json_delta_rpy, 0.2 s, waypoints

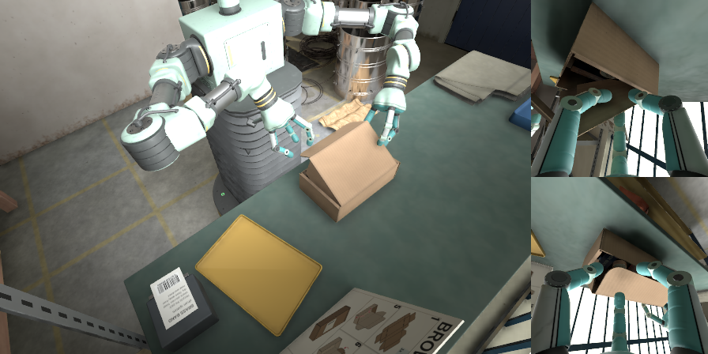R 411 -69 931, 44 27 -86, -15 96 23, 55, tips 0 -35 147, 31 18 146, -30 18 146. L 529 143 890, 35 -64 -68, 39 77 -51, 30, tips 0 23 147, 19 -11 146, -21 -12 147. Base. Camera 838 -431 1503, -54 31 -78, 59 80 -10

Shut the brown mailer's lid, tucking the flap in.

{"right": {"position": {"x": -8.7, "y": 68.3, "z": -8.3}, "rotation": {"roll": -2.2, "pitch": -0.5, "yaw": -1.5}, "thumb": {"thumb_x": 0.0, "thumb_y": -0.1, "thumb_z": 0.0}, "index": {"index_x": -0.4, "index_y": -0.4, "index_z": -0.1}, "middle": {"middle_x": -0.2, "middle_y": 0.3, "middle_z": 0.1}}, "left": {"position": {"x": -0.3, "y": 1.0, "z": -2.0}, "rotation": {"roll": 0.3, "pitch": 0.3, "yaw": -0.1}, "grip": 0.11, "thumb": {"thumb_x": 0.0, "thumb_y": -0.7, "thumb_z": 0.0}, "index": {"index_x": -1.0, "index_y": -3.0, "index_z": 0.0}, "middle": {"middle_x": 8.0, "middle_y": 6.0, "middle_z": -4.0}}, "base": {"forward": 0.1, "left": 0.0, "turn_left": 0.0}}
